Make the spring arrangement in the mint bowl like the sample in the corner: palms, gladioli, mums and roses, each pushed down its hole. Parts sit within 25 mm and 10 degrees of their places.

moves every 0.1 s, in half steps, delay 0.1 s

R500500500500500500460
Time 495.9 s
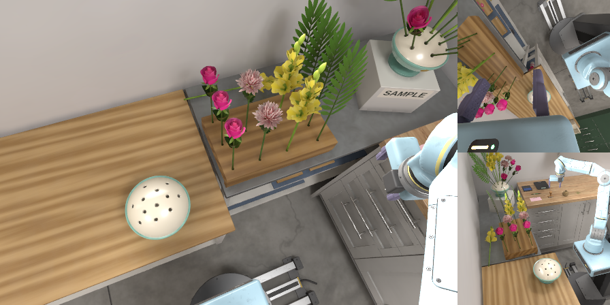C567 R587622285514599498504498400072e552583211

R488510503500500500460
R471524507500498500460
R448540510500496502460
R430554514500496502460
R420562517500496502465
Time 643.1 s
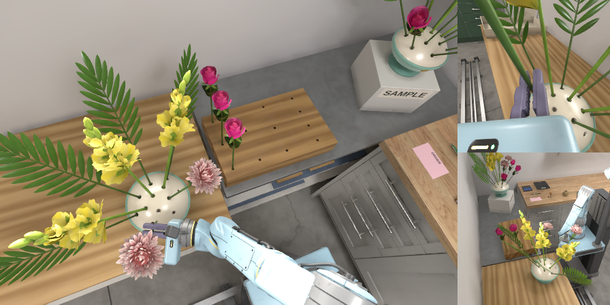C567 R459681275401510510506467594005e549613238

R501504530
R499506528500502498500
R499510524
R498514516
R499516510
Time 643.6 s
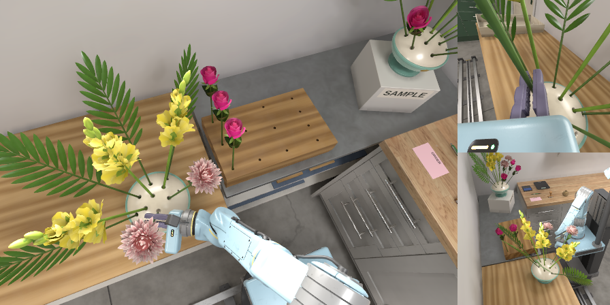C567 R459683282401510511507466594005e546615241

R497516506
R499518506
R497524508
R497530510
R495538511
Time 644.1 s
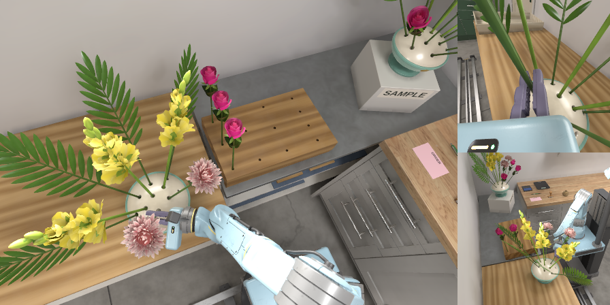C567 R459689284401510511507466594005e541619243

R497540512504500502500
R497536508510500503500
R500532504512500503500
R502520500510500503500
R500508500
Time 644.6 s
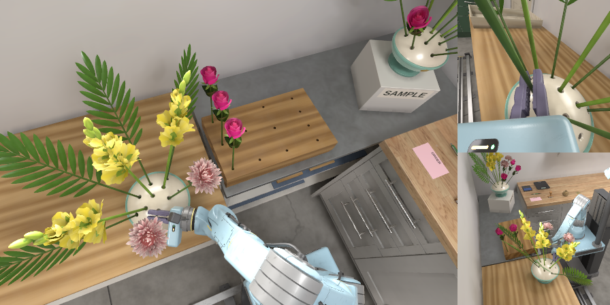C567 R458698286401508511508461592005e533624246

hold
hold
R500504502
hold
R500502502498500500507
hold
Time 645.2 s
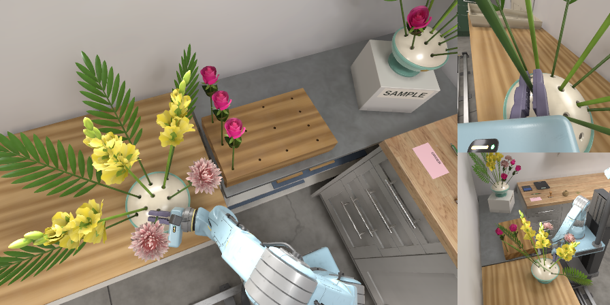C567 R458698286401507512508460591007e532625246

R500498504500500500515
R499494508
R501494512500500500512
R502494514
R502494514500500500513
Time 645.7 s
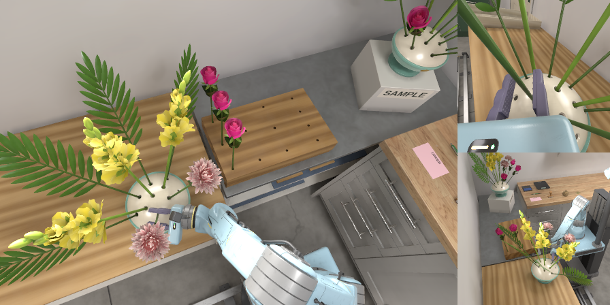C567 R458698288401507511508460591032e533625247

R500494514
hold
R502498504
hold
hold
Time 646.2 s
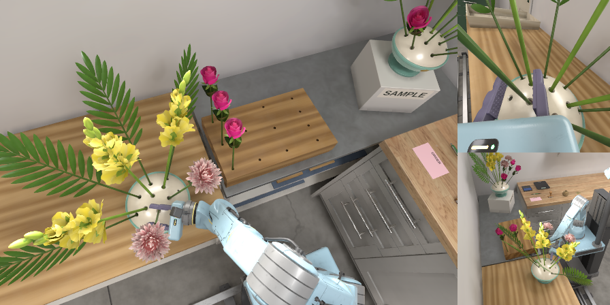C567 R458697291401507512508460591041e533625248

hold
R523498497
R549494494
R563484491498504496500
R564474487495506489500
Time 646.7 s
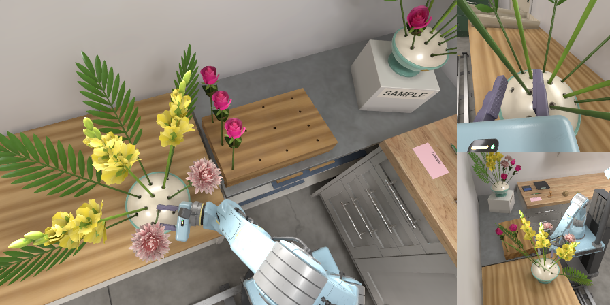C567 R467695290401508513509460591041e539621248

R571456482493506487500
R580440483492508485500
R586432486489508487500
R588430490487508490500
R587434500480506496500
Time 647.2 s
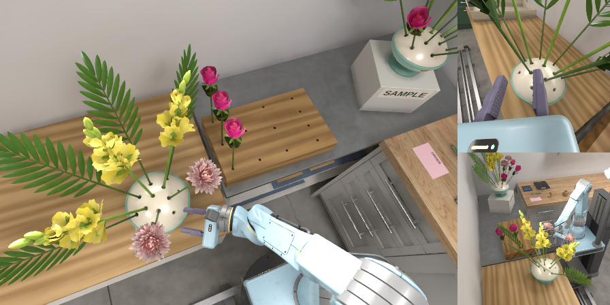C567 R489680286404520518511467594041e573605240

R583440510476506501500
R578450521473506507500e615496495
R569464530473506511500e580502501
R556482539470504515500
R551494548470504517500
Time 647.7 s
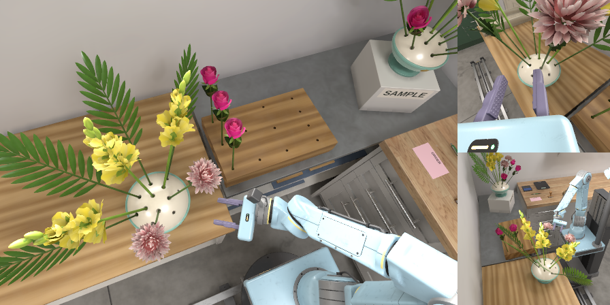C567 R509668292403518518517492598041e599604239

R544512557470504517500
R539524563472506515500
R533538564477506511500
R531548566483508510500
R528560568485510506500
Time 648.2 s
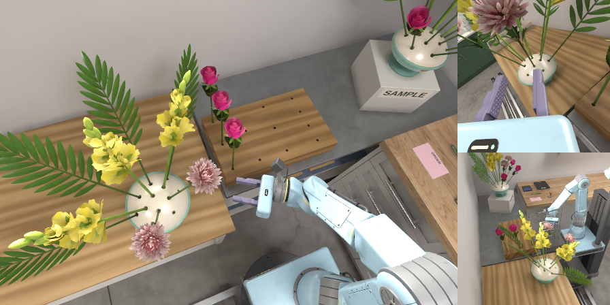C567 R519675308402510520521518596041e573606247

R528572572488512501500
R530580572492514497500
R528588570497518490500
R529590566502520482500e437558575
R525590559507520477500e437558559
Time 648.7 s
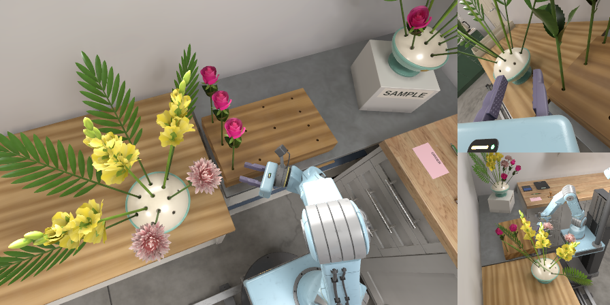C567 R527697327407517533536521591041e552621271

R520582551507518475500e441554541
R512560534505516476500
R504538521504512482500
R499518508
R500506502
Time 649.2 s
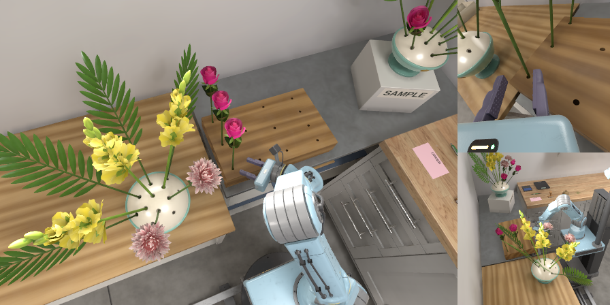C567 R530711335416531544549510587041e541630277

hold
hold
R479506506
R456514513
R442518517498500500500
R440518517
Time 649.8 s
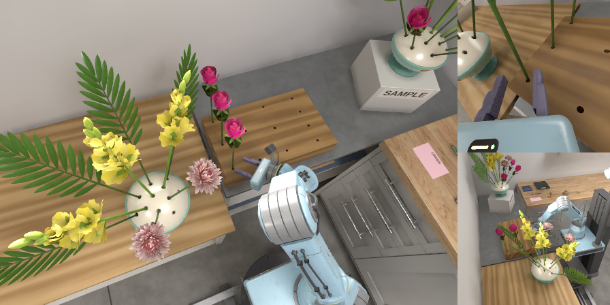C567 R524713337416531544549510586041e537633276

R449514506
R464508496
R483502494
hold
hold
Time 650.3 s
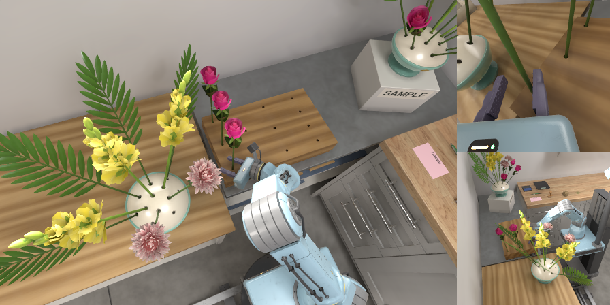C567 R514716338416531544549511586041e532635273

R502500500500502500466
hold
R500500500500500500500
hold
hold
